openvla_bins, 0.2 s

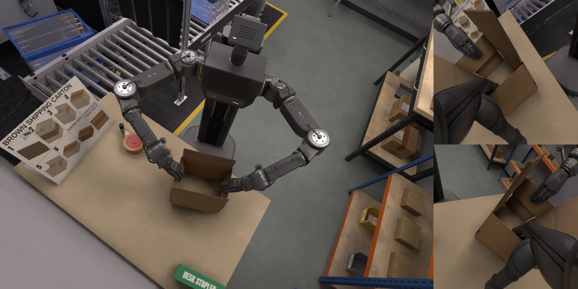R -210 121 1086, -42 39 82, 89 37 27, 81, tips 12 -10 103, 18 90 104, 4 91 105, -11 90 102, -23 87 86. L 86 203 1101, 7 52 85, 98 14 -17, 81, tips 13 11 103, 18 -90 104, 3 -90 105, -11 -90 102, -24 -88 86. Base. Camera 1972, 18 -47 -87

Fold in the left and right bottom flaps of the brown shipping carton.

133 128 125 127 134 124 255 128 128 128 127 128 127 128 128 128 128 128 128 128 128 128 125 125 125 130 122 132 254 128 128 128 128 128 128 129 127 127 128 128 128 128 128 128 128 128 128
